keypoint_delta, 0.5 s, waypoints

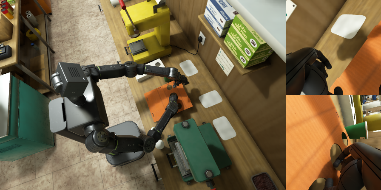R 114 1209 515, 51 84 17, -32 1 95, 15, tips 14 19 91, 14 57 93, 6 37 54, -8 34 48, -18 35 44. L 163 1155 628, -12 99 6, -99 -11 -10, 26, tips 13 -13 90, 13 -66 91, 5 -37 62, -9 -34 56, -18 -33 50. Base. Camera 1257, -11 89 43, 99 12 0

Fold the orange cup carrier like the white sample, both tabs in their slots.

R488487496511487520521487491t500507497i502490495m500501498r499502498l500500499 L500501499496500500505501501t500500500i500500500m500500500r500500500l500500500 B500500500
